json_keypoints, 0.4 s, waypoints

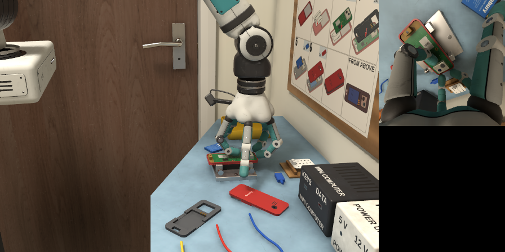R 595 -122 34, 0 0 -100, 99 -12 0, 36, tips 0 -26 132, 108 -35 133, 15 21 132, -16 21 133, -113 -37 129. Camera 301 -857 400, 20 91 -35, 98 -21 -1
{"arm": {"points": [594.7, -121.6, 153.9, 566.8, -118.9, 33.9, 622.7, -125.5, 33.9], "thumb": [0.0, -26.3, 132.2], "index": [108.4, -35.2, 133.2], "middle": [14.8, 21.1, 132.5], "ring": [-15.5, 21.2, 133.1], "little": [-113.0, -37.0, 128.9]}}

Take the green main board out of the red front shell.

{"arm": {"points": [594.4, -122.3, 151.3, 566.7, -118.6, 31.3, 622.6, -125.3, 31.4], "thumb": [0.0, -26.9, 132.4], "index": [113.1, -36.0, 128.9], "middle": [14.7, 21.1, 132.5], "ring": [-15.5, 21.1, 133.1], "little": [-113.1, -37.1, 129.1]}}
